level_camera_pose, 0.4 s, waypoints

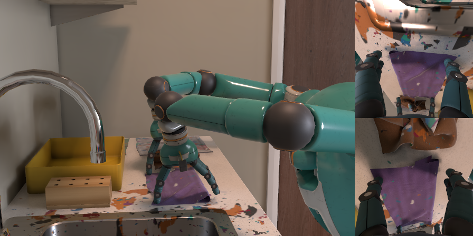R -15 379 1262, 20 98 2, 97 -20 11, 126, tips 0 -76 145, 12 74 146, -12 74 147. L 19 384 1038, 16 96 22, -98 17 -6, 126, tips 0 75 146, 12 -74 147, -12 -74 147. Base. Camera 412, 0 18 98, 100 1 0
R496595565520598502597480511126t500500500i500500500m500500500 L505596509516596522402517494126t500500500i500500500m500500500 B500500500

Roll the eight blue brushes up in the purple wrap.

R496592565520598502597480511107t500513500i500486500m500488500 L505593510518596522402520494108t500488500i500512500m500512500
